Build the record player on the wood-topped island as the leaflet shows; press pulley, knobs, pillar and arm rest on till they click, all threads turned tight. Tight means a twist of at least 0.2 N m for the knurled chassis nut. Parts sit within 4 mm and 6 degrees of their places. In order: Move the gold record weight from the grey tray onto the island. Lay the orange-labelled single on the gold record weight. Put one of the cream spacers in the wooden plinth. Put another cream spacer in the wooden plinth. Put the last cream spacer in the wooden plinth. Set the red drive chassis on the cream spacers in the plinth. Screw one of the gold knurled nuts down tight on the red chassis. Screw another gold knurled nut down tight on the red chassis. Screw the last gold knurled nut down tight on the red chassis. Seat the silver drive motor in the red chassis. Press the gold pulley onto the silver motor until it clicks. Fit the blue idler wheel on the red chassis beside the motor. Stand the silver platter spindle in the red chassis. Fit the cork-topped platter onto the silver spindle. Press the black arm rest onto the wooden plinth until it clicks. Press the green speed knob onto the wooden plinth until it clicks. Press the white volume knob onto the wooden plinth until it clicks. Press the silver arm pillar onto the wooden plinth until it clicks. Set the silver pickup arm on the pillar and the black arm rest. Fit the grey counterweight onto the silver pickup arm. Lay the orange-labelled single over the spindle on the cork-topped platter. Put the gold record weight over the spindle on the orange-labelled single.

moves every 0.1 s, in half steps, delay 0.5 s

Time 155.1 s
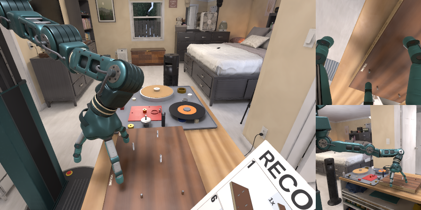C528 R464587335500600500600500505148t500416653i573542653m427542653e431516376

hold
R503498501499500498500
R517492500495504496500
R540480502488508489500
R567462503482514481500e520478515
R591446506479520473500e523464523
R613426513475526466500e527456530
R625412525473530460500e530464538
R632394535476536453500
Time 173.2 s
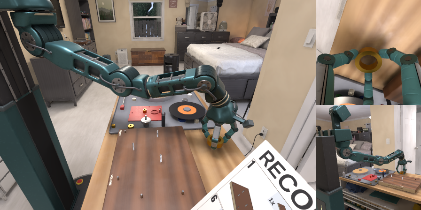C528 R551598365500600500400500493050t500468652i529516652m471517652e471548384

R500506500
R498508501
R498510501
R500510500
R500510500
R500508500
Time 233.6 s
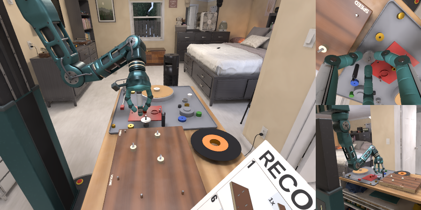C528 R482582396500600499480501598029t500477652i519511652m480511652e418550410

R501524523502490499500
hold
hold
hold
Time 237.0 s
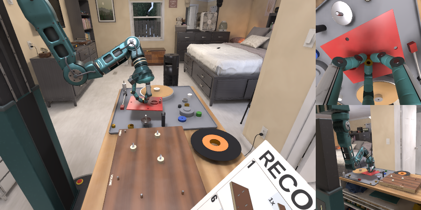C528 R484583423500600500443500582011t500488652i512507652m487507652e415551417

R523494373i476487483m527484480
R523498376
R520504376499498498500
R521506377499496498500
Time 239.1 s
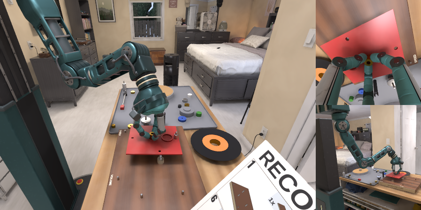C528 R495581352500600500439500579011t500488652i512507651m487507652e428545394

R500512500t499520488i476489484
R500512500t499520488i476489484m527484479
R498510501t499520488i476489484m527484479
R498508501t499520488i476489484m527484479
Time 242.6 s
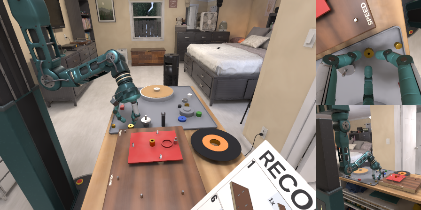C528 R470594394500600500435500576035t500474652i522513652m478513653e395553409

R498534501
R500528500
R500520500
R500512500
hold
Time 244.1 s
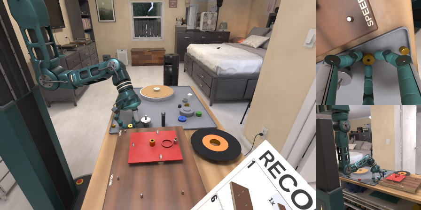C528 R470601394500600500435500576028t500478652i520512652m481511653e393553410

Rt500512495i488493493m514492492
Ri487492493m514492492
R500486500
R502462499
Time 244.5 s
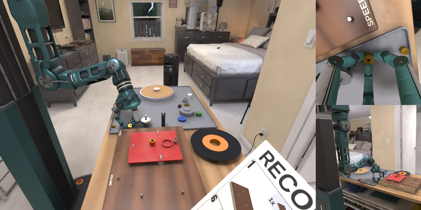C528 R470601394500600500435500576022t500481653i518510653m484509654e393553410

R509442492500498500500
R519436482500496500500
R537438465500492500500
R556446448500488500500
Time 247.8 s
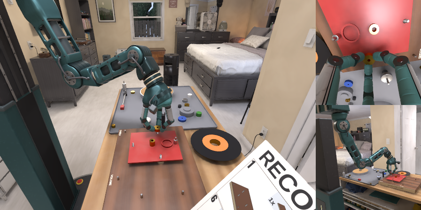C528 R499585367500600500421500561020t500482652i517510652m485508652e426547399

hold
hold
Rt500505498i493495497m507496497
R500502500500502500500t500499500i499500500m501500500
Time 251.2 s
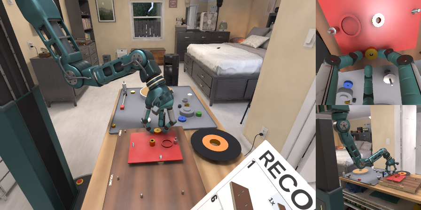C528 R501588372500600500421500561033t500477653i524514654m480511652e426547400

R469502472t500504498
R495502475t500505498
R525500490t500502499
R541500507t500500501
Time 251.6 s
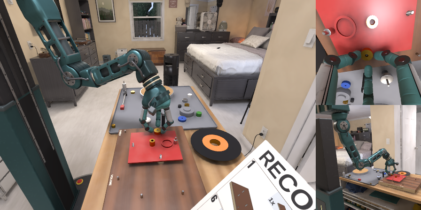C528 R498588369500600500421501561031t500474653i519511652m480512652e423548401

R548498504t500499500
R547500490t500499500
R539500493m505497499
R526500507
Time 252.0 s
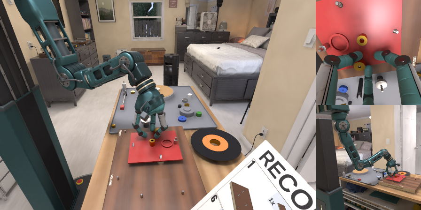C528 R494588364500600500421500561030t500477652i520511652m480512652e421549399

R499498520
R476498528m499500500
R477500542
R491502554
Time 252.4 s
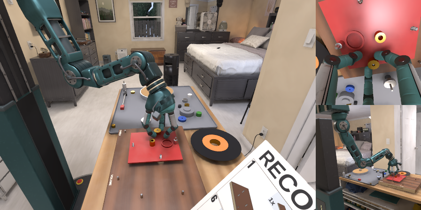C528 R501588364500600500421500561032t500477652i520511652m477513653e427546397

R490502543
R479502519i493496498
R480502485i497498499
R485500460i499500500
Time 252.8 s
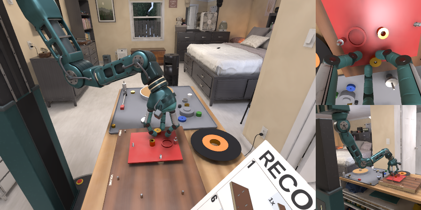C528 R503588366500600499421500561031t500476652i522513653m481511652e428546398

R474500457
R463500470t500502500
R491500489t500504499
R527500504t500506499
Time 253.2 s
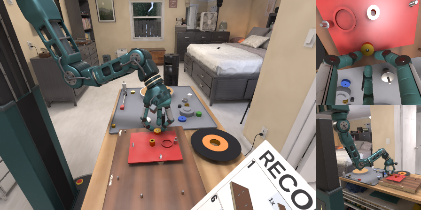C528 R499588373500600499421500561030t500476652i520511653m480512652e424548402

R534500508
R519502504t500503499
Rt500499500
hold
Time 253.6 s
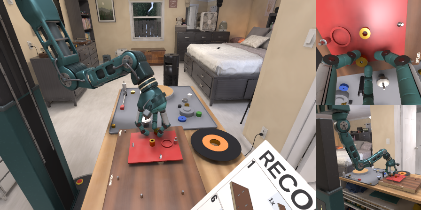C528 R494588366500600500421500561032t500473653i520511653m480512652e421549400

R498500497i501500500
R497500492
R500500486
R512500482
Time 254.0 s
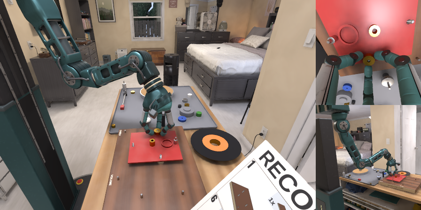C528 R499588367500600500421500561029t500479652i520511653m480512652e425547399

R527500482
R530500492m503498499
R525500505m504498499
R502500518m505497498
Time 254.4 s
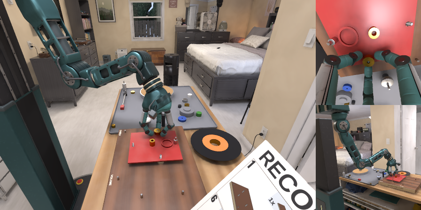C528 R499588366500600500421500561030t500477652i520512653m480512653e425547399

R478500529
R479500543
R490500553i497498499m499500500
R489502541m499501501
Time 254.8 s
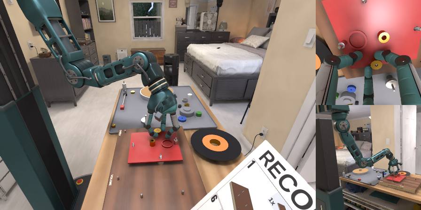C528 R503588364500600500421500561033t500477652i520512652m477513653e429545397

R479504519i493496498
R478504486
R484500462i499500500
R474500457
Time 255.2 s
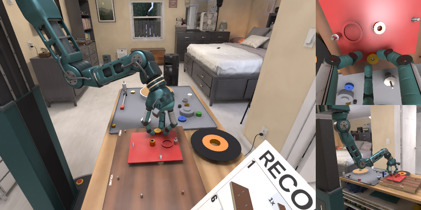C528 R501588369500600499421500561033t500477652i525515654m481511652e426547399

R461500466
R469502472t500504499
R495502475t500505498
R525500490
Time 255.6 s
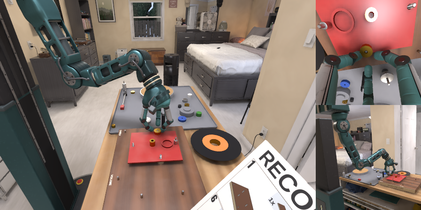C528 R499588372501600500421501561030t500476653i519511652m480512653e423548401

R542500505
R547500502t500499501
R542500491m504498498
R535500491m505497498
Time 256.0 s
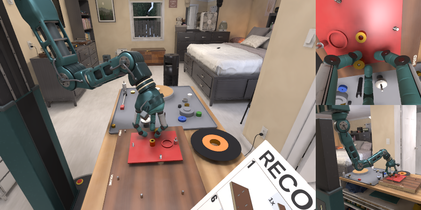C528 R493588365500600500421500561030t500477653i519511652m480512653e420549400

R525500505t500499500m505497498
R501500519i501501500
R478500529m506497498
R480502542m502499499
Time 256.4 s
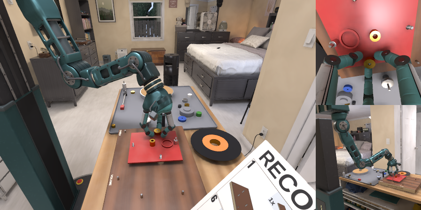C528 R500588365500600500421500561032t500477652i520511652m476514654e426547398

R491502552m499501500
R487502542i495497499m498501501
R478502522i493496498m498501501
R479502487
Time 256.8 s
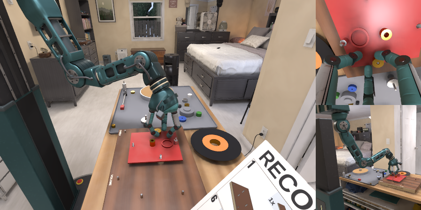C528 R504588365500600499421500561030t500477652i520512653m480512652e429545398

R486502461i499499500
R474500457
R461500466
R469500472t500504499i501500500
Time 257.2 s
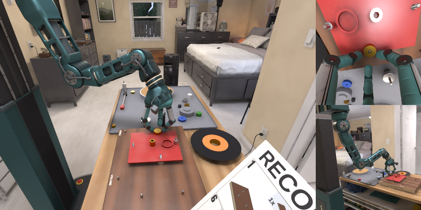C528 R500588373500600499421500561031t500477652i522513653m481511652e425547401

R495502475t500505499
R525500490
R541500507t500500499
R550500503t500499500
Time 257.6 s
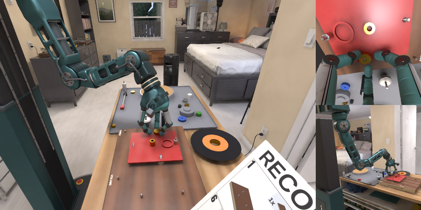C528 R496588367500600500421501561032t500473653i520511652m480511652e422548400

R548502489
R540500492
R528500505m505497498
R500500517
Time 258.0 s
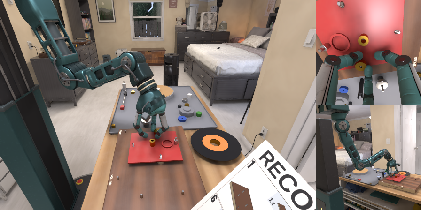C528 R495588364499600500421499561030t500478652i520512652m479512653e422548399

R476500528m505497498
R479500543m502499499
R491500552m499500500
R489502541i495497499
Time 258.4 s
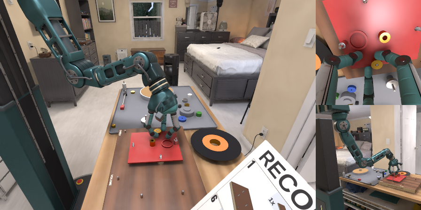C528 R504588364499600500421499561032t500477652i520512652m477513654e429545397

R479502519i493496498m499501501
R479502487
R484500462i499500500
R474500457
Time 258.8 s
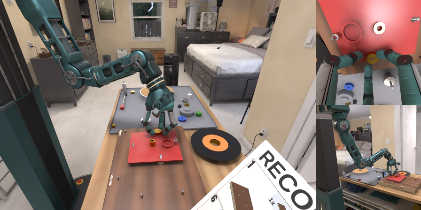C528 R501588369500600499421500561033t500477652i525515654m481511652e426547399

R463500467
R489498488501498502500t500504499
R526496502501494502500t500505499
R536498507500492500500t500504499
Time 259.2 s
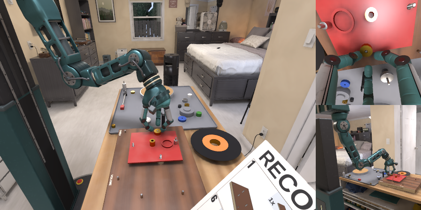C528 R499588373500600500421500561029t500477652i519511652m480512652e423548401

R519504504500494500500
R506506501500496500500t500500499
Rt500499500
hold
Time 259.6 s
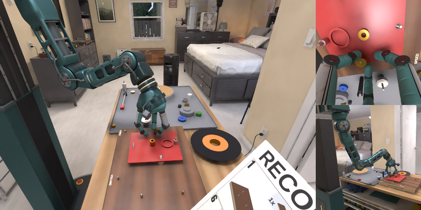C528 R495588366500600500420500560031t500475653i520511653m480512653e421549400

Ri501501500
R500500500t500502500i498499500m503499500
Rt500504500i496498500m504497500
Rt500504500
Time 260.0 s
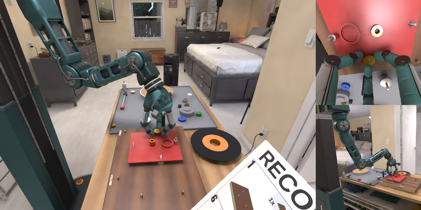C528 R499588367500600500418499557029t500478652i519511652m480512653e425547399

Rt500504500i496498500m505497500
Ri501500500m501500500
Rt500512494i484491491m516491491
Rt500523486i470483478m530482477
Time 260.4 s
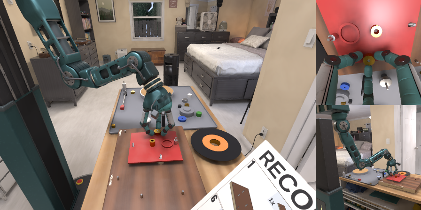C528 R499588367500600500418500557027t500478652i519511652m481511653e425547399

Rt500525484i467481475m532481474
R500498500499506498500t500522487i471483479m529483478
R498498501499534498500i471483479m530483478
R498498501500564500500i470483478m531482477
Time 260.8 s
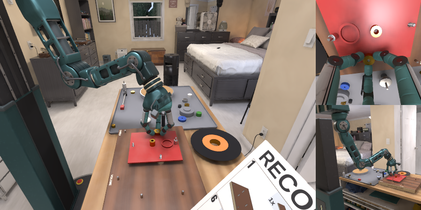C528 R499588367500600500418500557022t500481653i517510653m483510653e425547399

R501498502500582500500t500524486i469482476m533481474
R501498502500586500500t500527483i465480472m536479470
R501498502500586500500t500529481i463479468m538478466
R501498502500586500500
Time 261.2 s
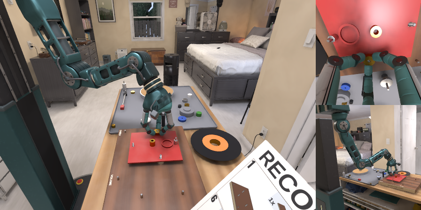C528 R499588367500600500420500560018t500484651i515509651m485509652e425547399

R503498501498586501500
R503498501498586501500
R503498501500586500500
R503498501501580502500
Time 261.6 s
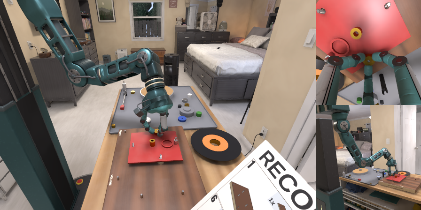C528 R499588367500600501465500594018t500484651i515509651m485509652e429546400

R503498501501552502500
hold
hold
R504498499500500500500
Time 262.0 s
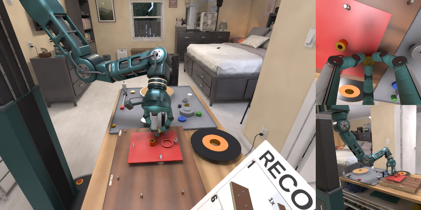C528 R499588367501600500524500597018t500484651i515509651m485509652e438541399

hold
Rt500523486i470484478m531483477
Rt500508496i489494494m512493494
R504498499500502500500t500499500i500500501m500500501
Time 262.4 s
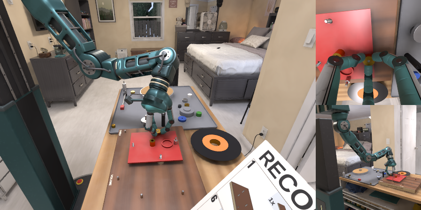C528 R499588367500600500552500585018t500484651i515509651m485509652e444537398

R503498501500500500500t500499500i501500500m499501500
R503498501500492500500t500499500i501500500m498501500
R503498501503456501500t500499499i501500499m498501499
R504496502503418501500t500496500i503502499m496502500
R499496503500396500500t500494500i504502499m496503500
R498498501499394498500t500495501i504502500
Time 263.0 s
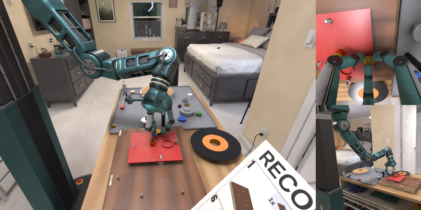C528 R499588367500600500553500585020t500482651i517510652m484509652e444537398

R497500499499394498500i502501501m498501500
R497504499500394500500
R499504498500394500500
R499504498499400498500
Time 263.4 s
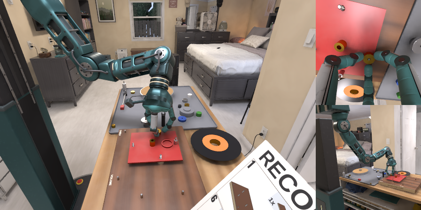C528 R499588367500600501527499596026t500480651i519511652m482511652e440539399

R499502498499436498500
R499500498499474498500
R500500500
hold
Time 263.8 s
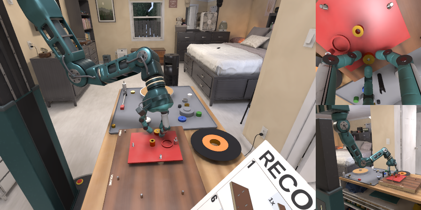C528 R499588367499600500445499583034t500475652i522513653m478512652e429545400

hold
R500500500
R500498500
R500496500
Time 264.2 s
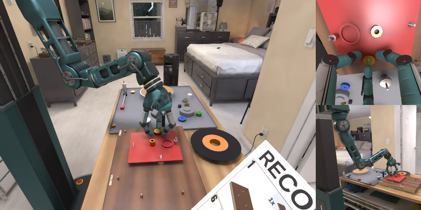C528 R499588367500600500417500556034t500475652i522513653m478513652e425547399

R500496500
hold
R500502500
R500504500
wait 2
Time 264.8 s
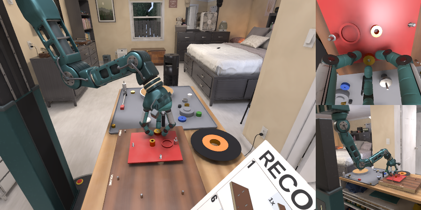C528 R499588367500600500418500557034t500475652i522513653m478513652e424547399

hold
Rt500504500i495497500m504498500
hold
hold
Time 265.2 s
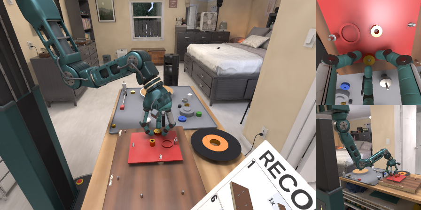C528 R499588367500600500418500557034t500475652i522513653m478513652e424547399

Rt500504500i495497499m504498500
Ri499500500m504498501
Rt500504500m504498500
Rt500504501m499500500
Rt500505497i490494495m509495495
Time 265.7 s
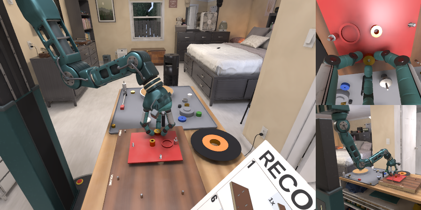C528 R499588367500600500418500557028t500478652i519511653m481511652e424547399

Rt500518490i474485484m525486484
Rt500527482i464479471m536479471
R500500500500516500500t500521487i470483479m530483478
R501498502501544502500t500521488
R501498502500564500500i472484480
